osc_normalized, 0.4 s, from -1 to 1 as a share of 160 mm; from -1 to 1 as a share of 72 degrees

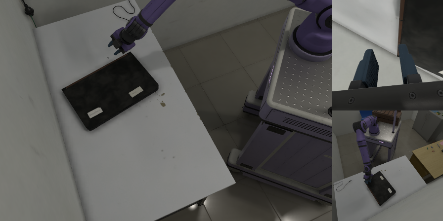R 1048 213 150, 62 12 -78, -75 37 -54, 34. Camera 507 913 1138, 18 -43 -88, -93 -37 -1

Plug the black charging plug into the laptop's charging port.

[0.082, -0.213, -0.001, -0.361, -0.060, 0.398, 0.33]
